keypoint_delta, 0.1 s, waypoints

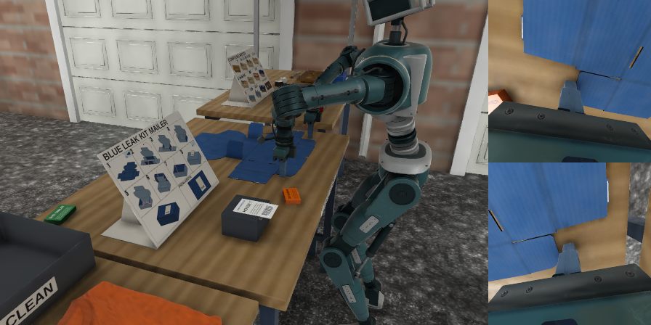R 307 652 1714, 0 100 0, 38 0 92, 0. L 141 653 1314, 0 100 1, 38 0 92, 0. Base. Camera 666, 0 42 91, 100 1 0

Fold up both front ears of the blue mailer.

R501507500497499501497499501 L500507500500499506497499497 B500500500
